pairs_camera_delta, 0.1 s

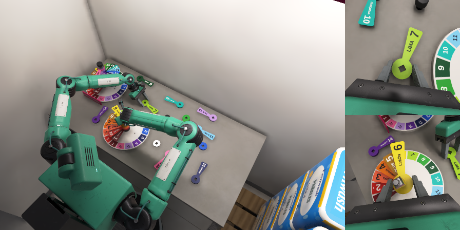R -296 21 1460, -32 8 94, 81 -49 31, 49. L -187 -86 1663, 46 69 55, -53 72 -45, 48. Base. Camera 1371, -1 -54 -84

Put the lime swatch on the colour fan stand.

R: position x=+1 y=+15 z=+22 rotation rx=-0.1 ry=+0.3 rz=-0.1 grip=-7 | L: position x=+0 y=+0 z=+0 rotation rx=+0.3 ry=-0.1 rz=+0.1 grip=-6 | base forward=+0 left=+0 turn_left=+0.0
